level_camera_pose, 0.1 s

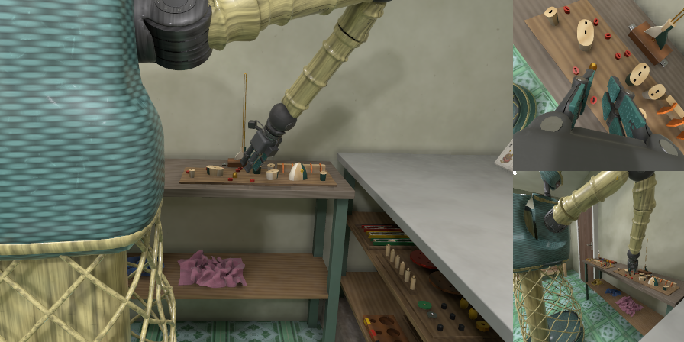R -6 391 1452, -41 78 47, 76 0 65, 26. Base. Camera 463, 1 28 96, 100 -3 0
R498598613459578547576500565026 B500500500

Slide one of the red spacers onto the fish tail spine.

R499603613459578548576500565026
